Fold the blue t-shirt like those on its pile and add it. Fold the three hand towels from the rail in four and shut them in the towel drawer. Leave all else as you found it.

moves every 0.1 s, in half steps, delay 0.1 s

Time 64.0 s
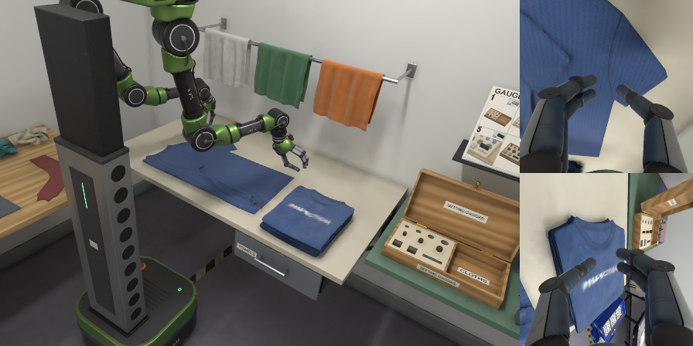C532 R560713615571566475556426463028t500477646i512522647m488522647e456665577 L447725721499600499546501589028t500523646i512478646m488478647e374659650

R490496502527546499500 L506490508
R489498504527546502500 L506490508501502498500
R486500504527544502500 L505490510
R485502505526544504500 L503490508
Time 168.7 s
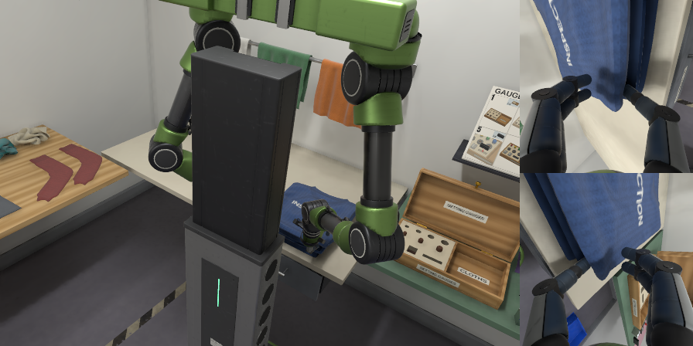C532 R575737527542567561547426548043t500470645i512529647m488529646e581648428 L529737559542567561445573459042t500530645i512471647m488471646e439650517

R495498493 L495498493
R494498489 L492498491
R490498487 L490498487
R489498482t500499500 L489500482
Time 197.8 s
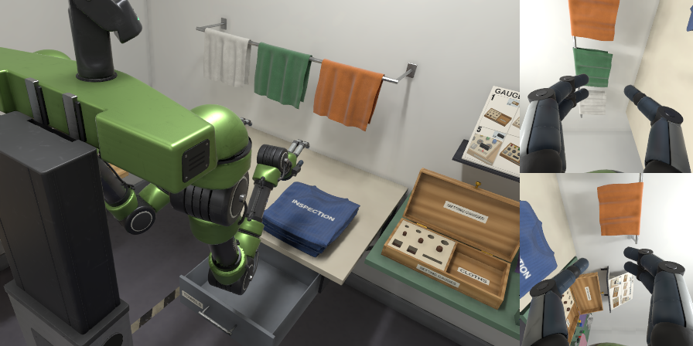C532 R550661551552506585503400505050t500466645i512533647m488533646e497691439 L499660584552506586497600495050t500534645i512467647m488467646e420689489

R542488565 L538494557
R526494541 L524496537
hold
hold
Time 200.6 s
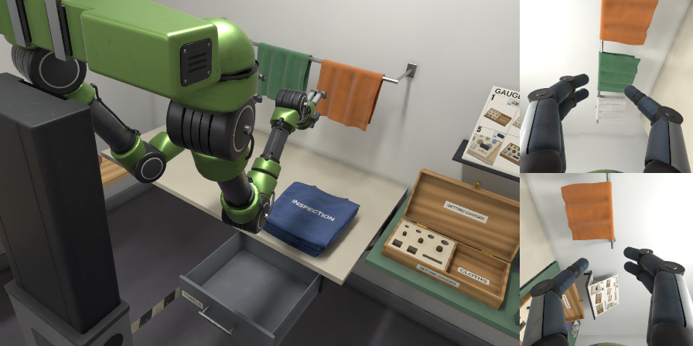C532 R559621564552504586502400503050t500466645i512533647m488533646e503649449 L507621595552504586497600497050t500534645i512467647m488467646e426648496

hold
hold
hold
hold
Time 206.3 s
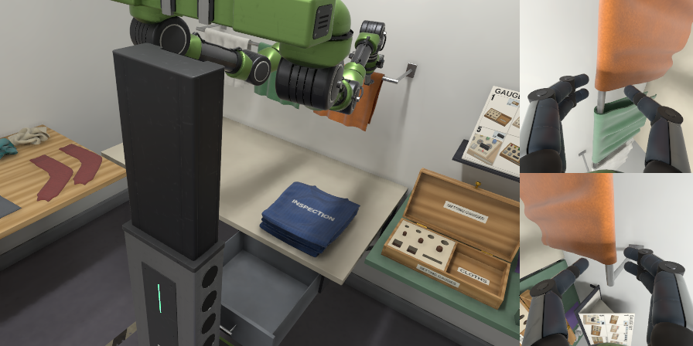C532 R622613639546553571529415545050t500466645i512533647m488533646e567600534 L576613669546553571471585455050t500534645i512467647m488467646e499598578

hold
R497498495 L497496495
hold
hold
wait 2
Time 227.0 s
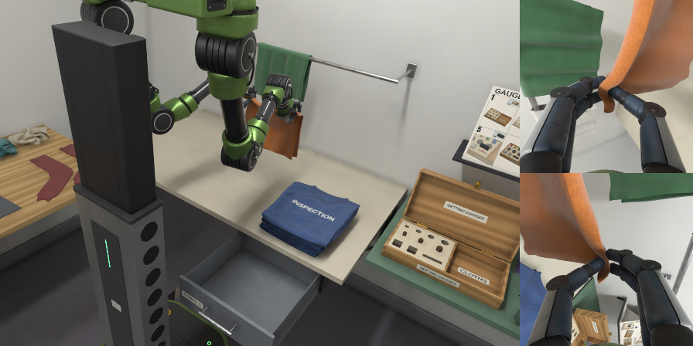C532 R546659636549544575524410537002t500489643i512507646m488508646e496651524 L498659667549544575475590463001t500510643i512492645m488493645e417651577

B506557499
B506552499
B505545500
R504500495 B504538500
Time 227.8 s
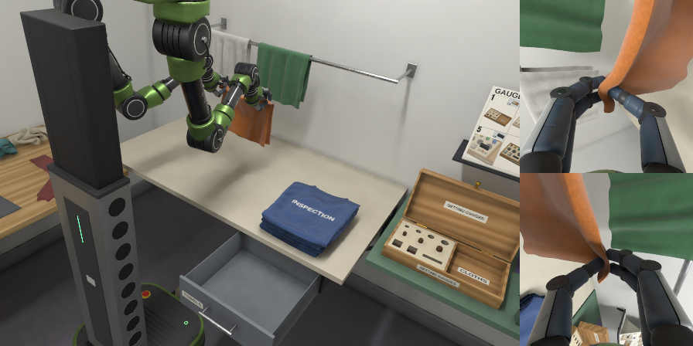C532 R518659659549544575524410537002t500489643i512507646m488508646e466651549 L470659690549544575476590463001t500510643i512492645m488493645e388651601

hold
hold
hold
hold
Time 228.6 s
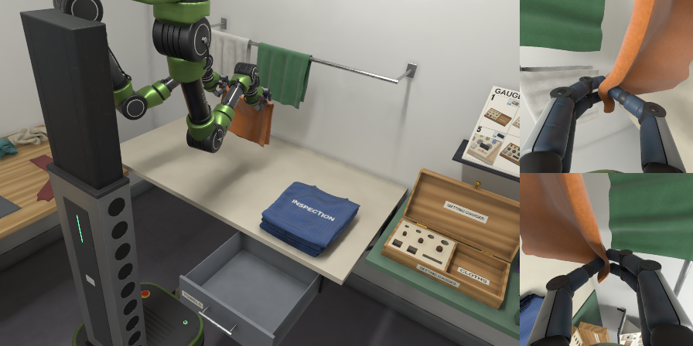C532 R518659659549544575524410537002t500489643i512507646m488508646e465651549 L470659690549544575475590463001t500510643i512492645m488493645e387651602

hold
hold
hold
hold
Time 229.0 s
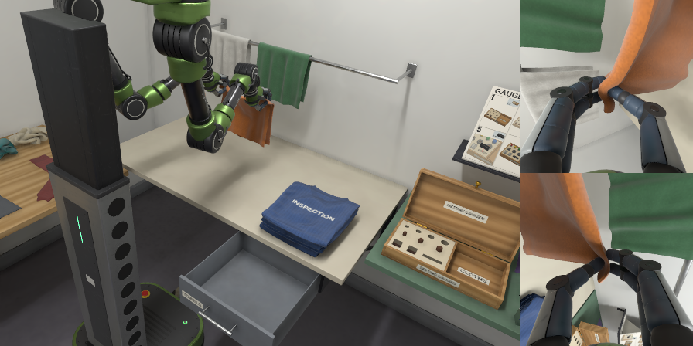C532 R518659659549544575525410537002t500489643i512507646m488508646e465651549 L471659690549544575475590464001t500510643i512492645m488493645e387651602

hold
hold
hold
hold
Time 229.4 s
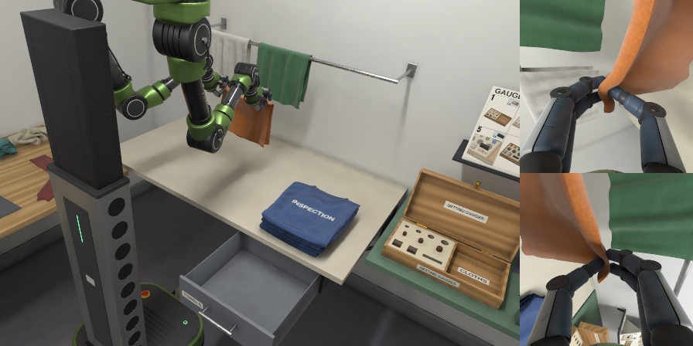C532 R518659659549544575524410537002t500489643i512507646m488508646e465651549 L471659690549544575475590464001t500510643i512492645m488493645e387651602

hold
hold
hold
hold
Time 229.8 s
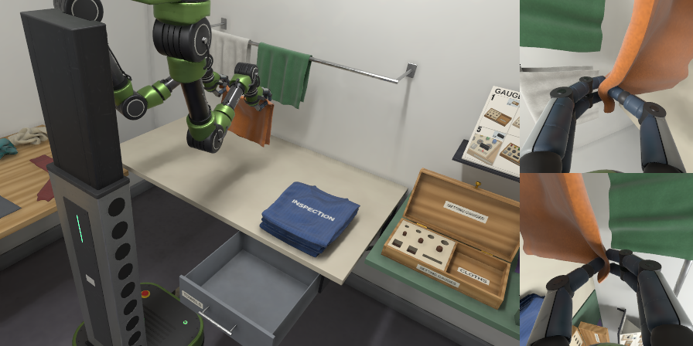C532 R518659659549544575524410537002t500489643i512507646m488508646e465651549 L471659690549544575475590464001t500510643i512492645m488493645e387651602

hold
hold
hold
R498508499e502508504 L498508499e503508503
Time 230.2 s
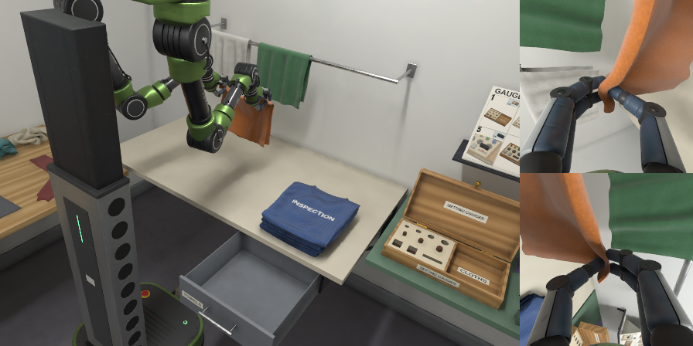C532 R518659659549544575524410537002t500489643i512507646m488508646e465651549 L471659690549544575475590464001t500510643i512492645m488493645e387651602

R498522499e502524504 L498522499e503524503
R498542499e500542503 L498542499e502542501
R498558499e500552500 L498558499e500552500
R498566499e500556497 L498566499e498556499
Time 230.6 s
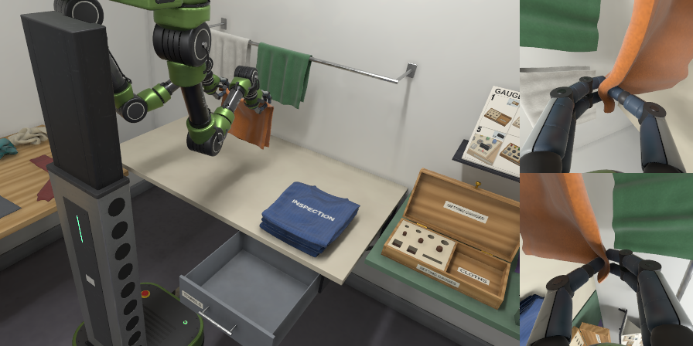C532 R518663659549544575524410537002t500489643i512507646m488508646e465654549 L471663690549544575475590464001t500510643i512492645m488493645e387654602

R498562499e500556500 L498562499e500556500
R498560496e500556500 L497560497e500556500
R498554496e502556501 L497554497e502556501
R498552496e502556504 L498552496e503556503
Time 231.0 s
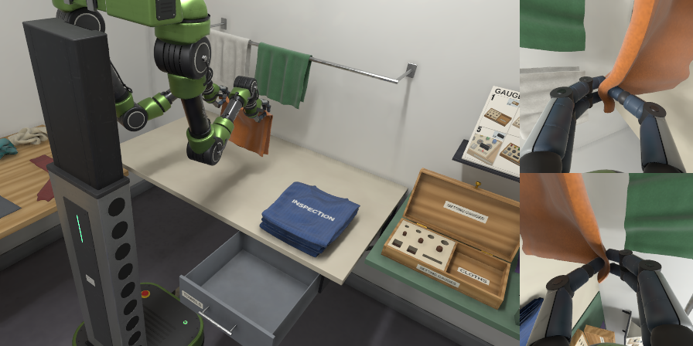C532 R518673659549544575524410537002t500489643i512507646m488508646e465663549 L471673690549544575475590464001t500510643i512492645m488493645e386663602

R498540499e503554508 L500540497e506554505
R498524499 L500526497
R498510499 L498510499
hold
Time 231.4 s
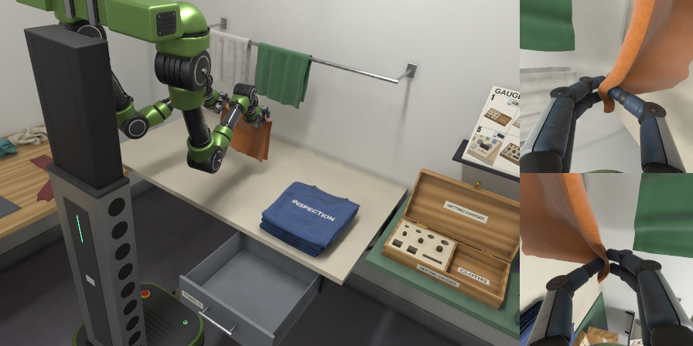C532 R518680659549544575525410537002t500489643i512507646m488508646e465672549 L471680690549544575475590463001t500510643i512492645m488493645e387671602

hold
hold
hold
R503502508 L502502510
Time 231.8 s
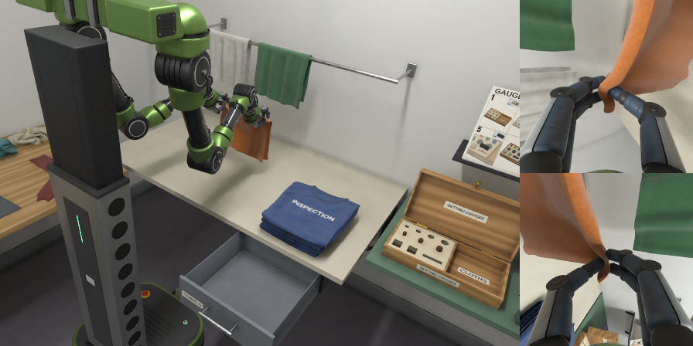C532 R518680659549544575524410537002t500489643i512507646m488508646e465672549 L471680690549544575475590464001t500510643i512492645m488493645e387672602

R509506521499500502500 L506506521499500502500
R516514537496500502500 L511514539496500502500
R519522548495500503500 L514524549495500503500
R521536550493500505500 L515536550493498505500
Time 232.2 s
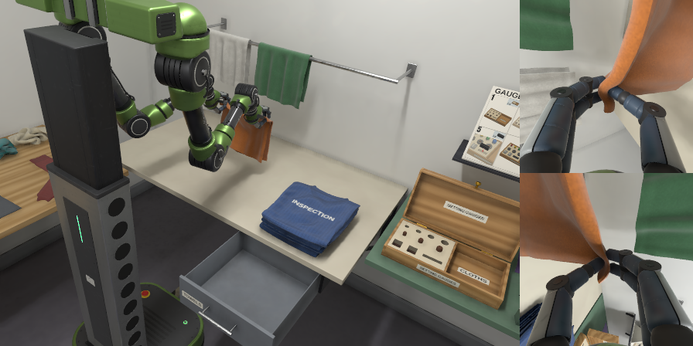C532 R520681663549545575525411538002t500489643i512507646m488508646e466671552 L472681694549545575475589463001t500510643i512492645m488493645e388671604

R519546540493498505500 L513548543493498505500
R513558525493498505500 L508558525493500505500
R506564505493498505500 L499564507493500505500
R495562488493500505500 L489562488493500505500
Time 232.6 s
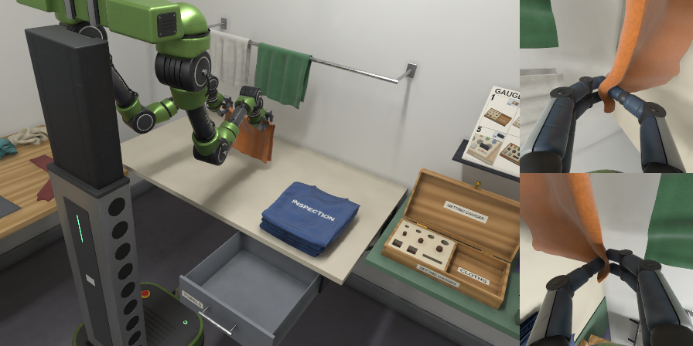C532 R523689669547549573527413541002t500489643i512507646m488508646e469668558 L474689701547549573473587459001t500510643i512492645m488493645e392668609

R485560471493500505500 L480558475492498503500
R476554461493500505500 L473554461492500503500
R471550454493498505500 L468550454492500503500
R468546451493500505500 L468546451493500505500
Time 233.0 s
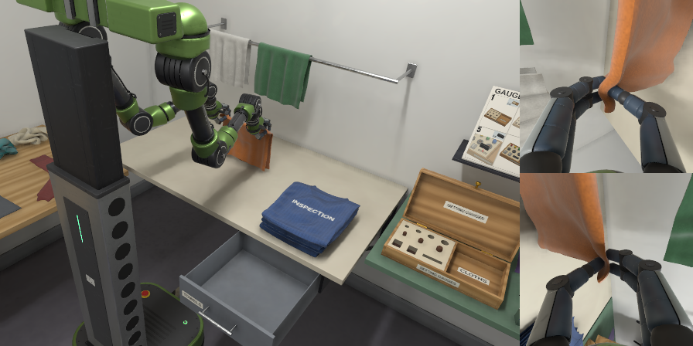C532 R521699665546553571529415544002t500489643i512507646m488508646e468670555 L471699697546553571471585455001t500510643i512492645m488493645e389670607

R468546449492500503500 L468546451493500505500
R469546450492500503500 L468548451493500505500
R471548451492500503500 L468548451493500505500
R470550453492500506500 L470550453492500506500
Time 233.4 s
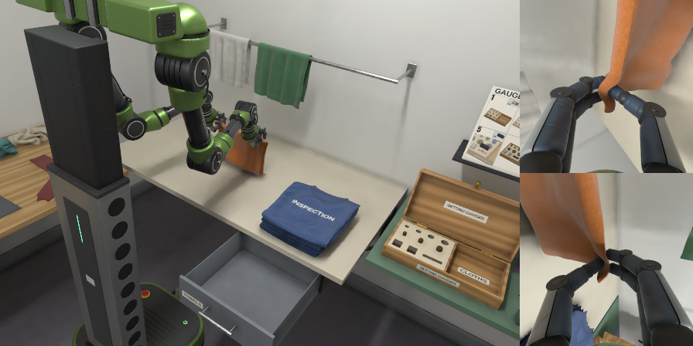C532 R516706657544557569531418548002t500489643i512507646m488508646e465673549 L466707689544557569469582452001t500510643i512492645m488493645e385672602

R470550453492500506500 L470550453492500506500
R470552453493500505500 L471552454493500505500
R471552454493500505500 L470552453492500503500
R470552453493500505500 L470550453492500503500
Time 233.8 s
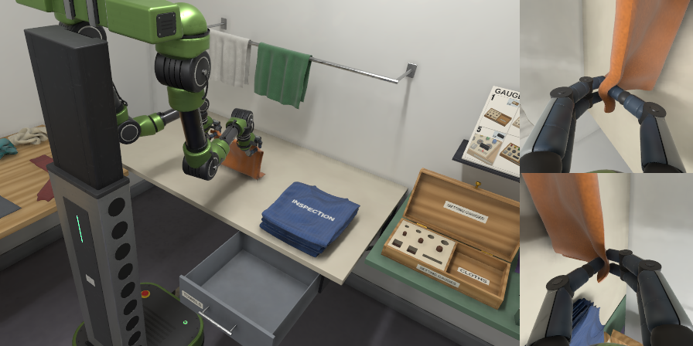C532 R511715650543561566533421551002t500489643i512507646m488508646e462675543 L462715682542561567466579449001t500510643i512492645m488493645e380675597

R470550453493500505500 L470550453493500505500
R470548453493500505500 L470548453493500505500
R468548451493500505500 L468550451493500505500t500488495
R468548451493500505500 L469548450493500505500
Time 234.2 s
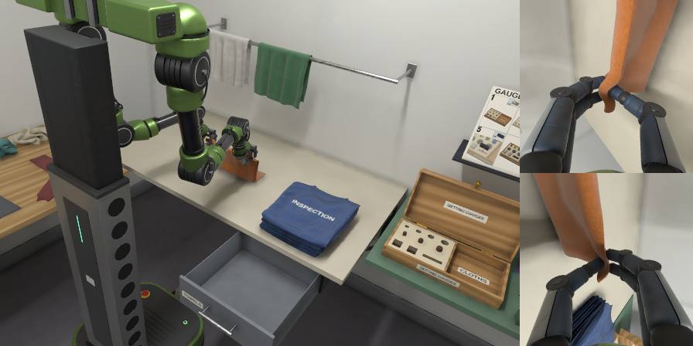C532 R506723643541565564535424554002t500489643i512507645m488508645e459676536 L457723675541565564464576446001t500511643i512492645m488493645e375676592

R468548451493500505500 L468548449493500505500
R469546450493500505500 L469546450493500505500
R468546449492500503500 L467546450492500503500
R466544447492500503500 L467544450492500503500
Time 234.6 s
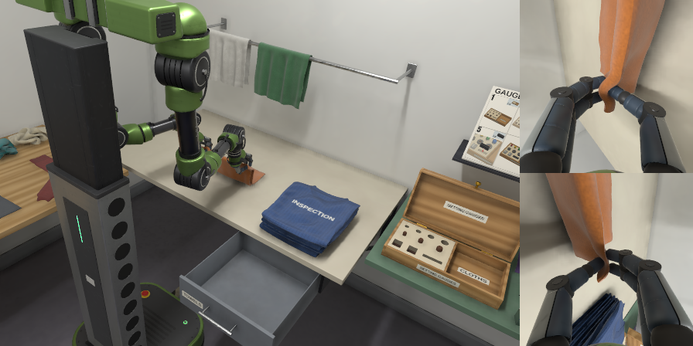C532 R501731635539568562537427557002t500489643i512507645m488508645e457677530 L452731667539568562463573443001t500511643i512492645m488493645e371677588

R466542447493500505500 L466544447493500505500
R466542447493500505500 L466542447493500505500
R466540447493500505500 L465540446493500505500
R466540444493500505500 L463538445493500505500
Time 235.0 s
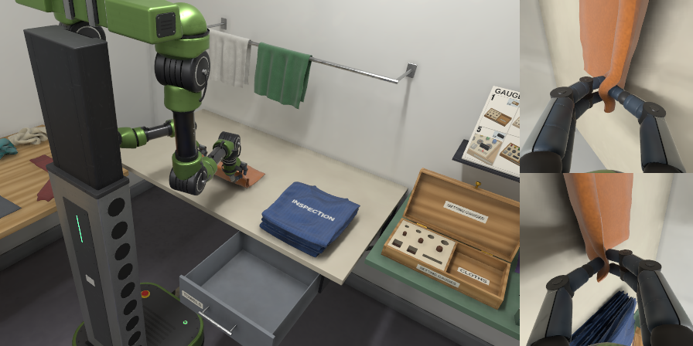C532 R496738627538571559539430560002t500488644i512507645m488508645e455678524 L447738659537571559461570440001t500511643i512492645m488493645e366678584

R465536443493500505500 L463536445492500503500
R463534442493500505500 L465534443492500503500
R463530442493498505500 L463530442492500503500
R462528440493498505500 L462528440493500505500
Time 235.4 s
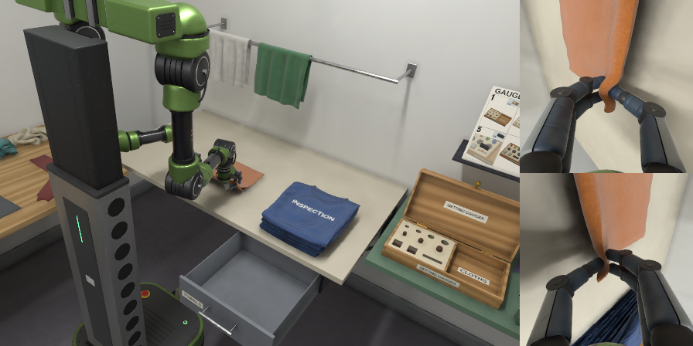C532 R491744618536575556541433562002t500488644i512507645m488508645e452678517 L441744650536575556459567437001t500511643i512492645m488493645e360678580

R462524440493500505500 L460524439493500505500
R460522439493500505500 L460520439493500505500
R461518438492500503500 L461518438493500505500
R460516436492500503500 L460516436493500505500
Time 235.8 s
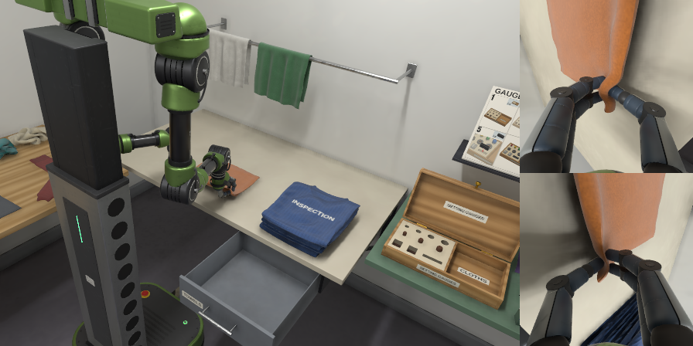C532 R484748609534577553542437565002t500488644i512507645m488508645e450678510 L435748641534577553458563435001t500511643i512492645m488493645e354678575

R460512436493500505500 L460514436493500505500
R460512436493500505500 L459512438492500503500
R460510436493500505500 L460510439492500503500
R465508446495500503500 L465508446
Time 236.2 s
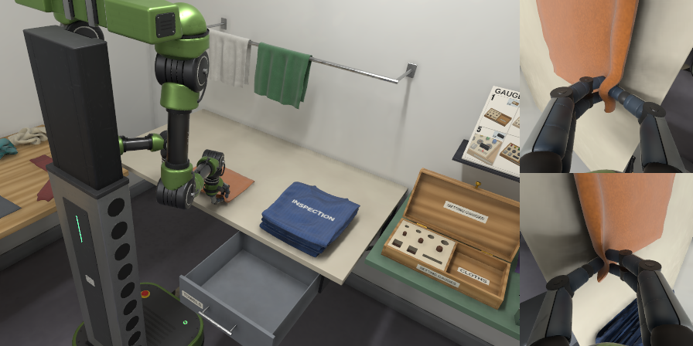C532 R478750599532580550544440567002t500488644i512507645m488508645e449677502 L429751631532580550456560433001t500511643i512492645m488493645e347677572

R473506458495500503500 L471506457495500503500
R482504472 L482504472
hold
hold
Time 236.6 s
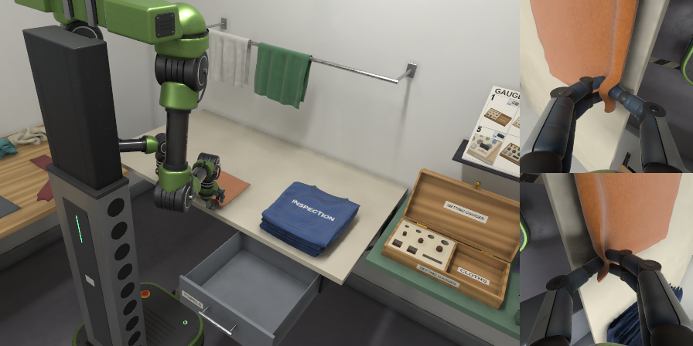C532 R474751593531582548545443569002t500488644i512507645m488508645e448675496 L425752624531582548455557431001t500511644i512492645m488493645e342676570

hold
hold
Rt500510496i500493497m500492497 Lt500491496i500508497m500506498
Rt500497499i500506500m500505500 Lt500503500i500495500m500493501
Rt500483501i500521501m500520501 Lt500518502i500480502m500479502
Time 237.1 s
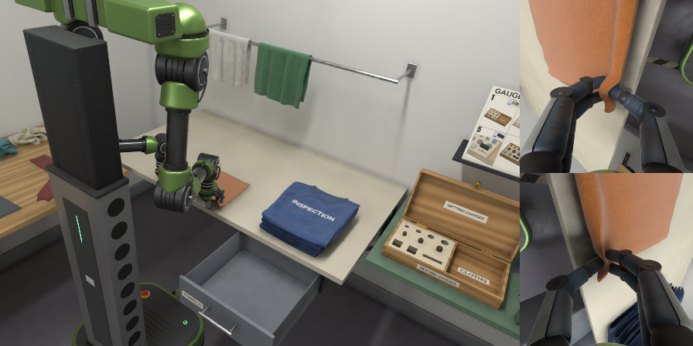C532 R474751592531582548545443569002t500488644i512507645m488508645e448675496 L424752624530582548455557431001t500511644i512492645m488493645e342676570

Rt500478502i500525501m500524501 Lt500523502i500475502m500474502
Rt500480502i500522501m500521501 Lt500521501i500479501m500479501
Rt500490501i500512500 Lt500510500m500489500
Ri500504500 Lt500508501
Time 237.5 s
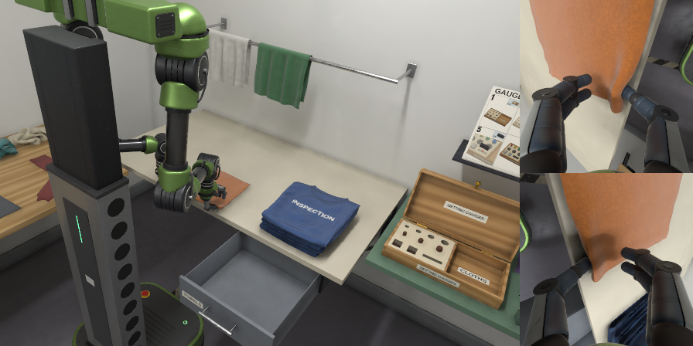C532 R474751593531582548545443569044t500470645i512531646m488530647e448675496 L425751624531582548455557431043t500529645i512469647m488469647e342676570

Rt500494500i500501500m500501500 Lt500507501i500499500
Rt500494501 Lt500508501
Rt500493501 Lt500509501
Rt500493501 Lt500510501
Rt500492501 L497502497
R497500497t500492501 L497500497t500510502
Rt500491501 Lt500511502
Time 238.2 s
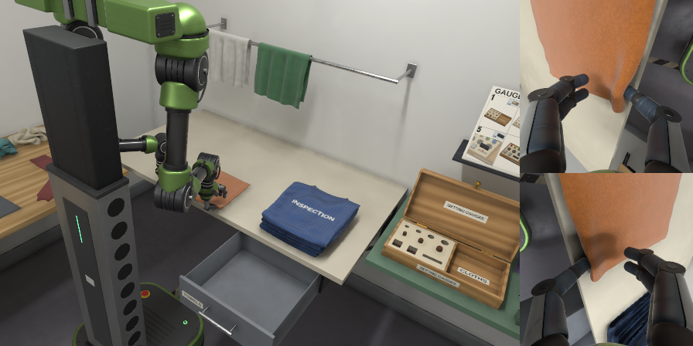C532 R474751593531582548545443569047t500469645i512533646m488533647e448675496 L425751624531582548455557431047t500531645i512467647m488467647e342676570

R497498495 L497500495
R495498493t500492501 L495498493t500510501
R495494490 L494494492t500510501
R494488489 L491488489
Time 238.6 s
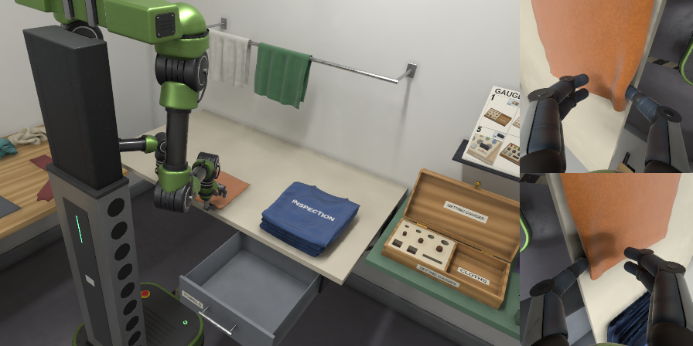C532 R473750592531582548545443569051t500465645i512533646m488533647e448675495 L424750624531582548455557431050t500534646i512467647m488467647e341676569

R492478488500502500500 L489480485t500508500
R492468488502504501500 L487470481500496500500t500503500
R494458495500512506500t500504500 L490458481497488497500t500495499
R501452508499524510500t500506499 L492452482491476498500t500492500
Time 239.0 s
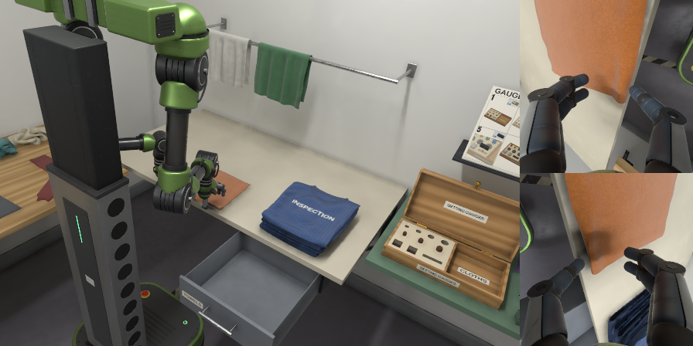C532 R472747590531582548546443568056t500460646i512533646m488533647e448675493 L423747622530582548456557430058t500542646i512467647m488467647e339675569

R508450525498532514500 L495452485487468497500
R513456537497538516500 L501456490484462494500t500496500
R515464544497540516500t500501500 L504464495484460494500
R515470550497542516500 L507470498483458496500
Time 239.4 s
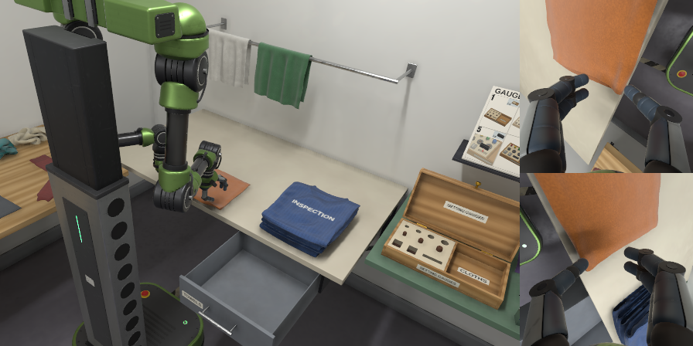C532 R474740594533585541561448560051t500465645i512533646m488533647e448675496 L422740619524585547470553420050t500535646i512467647m488467647e338675568

R515474550498542517500 L510474498483458496500
R514478551498542517500 L511478499483458496500
R512480550498542517500 L514480499484458494500
R511482552497540519500 L515482497484458494500
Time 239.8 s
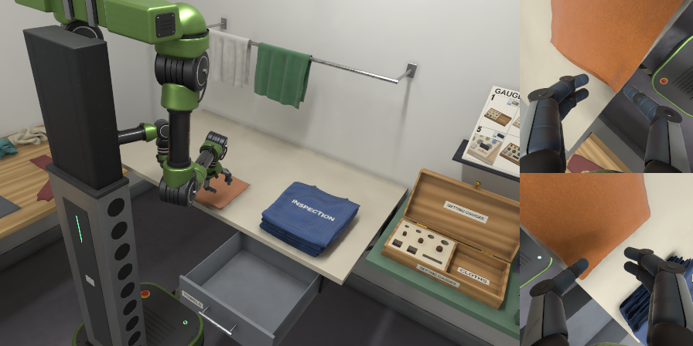C532 R476736602533589533577455544050t500466645i512533646m488533647e450677507 L423736619515589544491545411050t500534646i512467647m488467647e340675569

R511484552497540519500 L515486497484458494500
R511486552498542517500 L517486499483460496500
R510488553497542516500 L518488497483460496500
R508490552497542516500 L518490497483460496500
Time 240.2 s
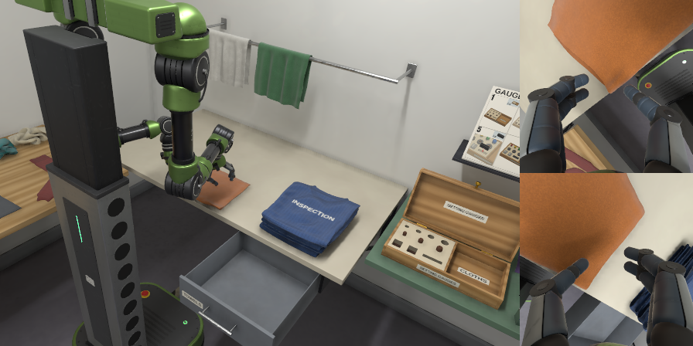C532 R478734610531592524589463526050t500466645i512533646m488533647e452678517 L426734619508592538513537408050t500534646i512467647m488467647e344676570

R507490553498542517500 L520492496484458494500
R505492552498542517500 L520492496484458494500
R504492554498540517500 L521494494484458494500
R502494552498540517500 L522496493484458494500
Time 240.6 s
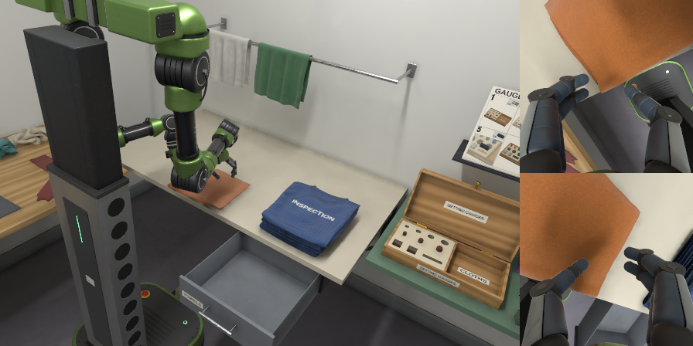C532 R479733619527595516596472505050t500466645i512533646m488533647e455678527 L429733619503595531535528410050t500534646i512467647m488467647e347677572

R501496554498540517500 L524498494484458494500
R500498552498542517500 L525500492483460496500
R498500554498542517500 L525500492483460496500
R496502554498542517500 L526502491484460494500
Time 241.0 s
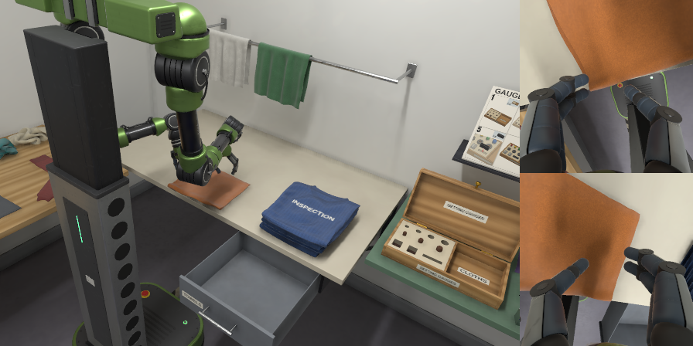C532 R479732627521597509597481483050t500466645i512533646m488533647e458677536 L433732618499597522555519419050t500534646i512467647m488467647e350677573

R494504553498542517500 L528504489484458494500
R491506553498542517500 L529506488484458494500
R488510553498540517500 L530510486484458494500
R487514555498540517500 L531514485484458494500
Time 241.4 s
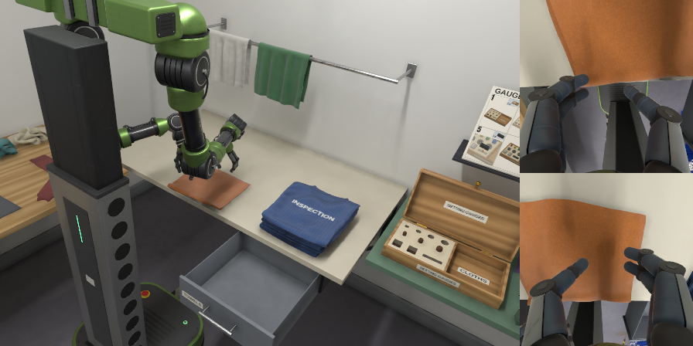C532 R478733636513599504592490461050t500466645i512533646m488533647e461675544 L437733616498599513573511432050t500534646i512467647m488467647e352678575

R481520555498540517500 L536522483484458494500
R476528559498542517500 L541530480484460494500
R473536553500536516500 L538536480485466495500
R472540542501526511500 L531540482488474495500
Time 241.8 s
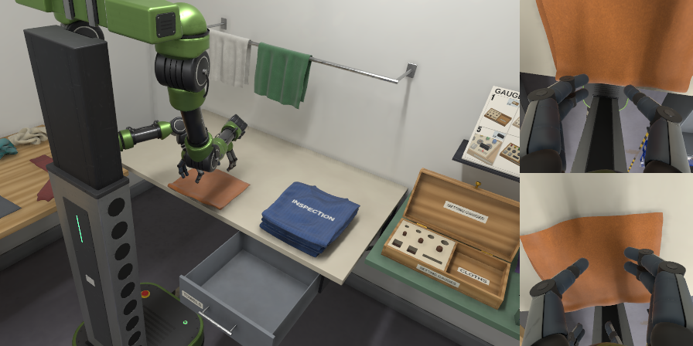C532 R475737645504600500581497442050t500466645i512533646m488533647e463672551 L443737613498600504586503449050t500534646i512467647m488467647e354678576

R478532526500516506500 L522532484
R485520514 L512520489497492497500
hold
hold
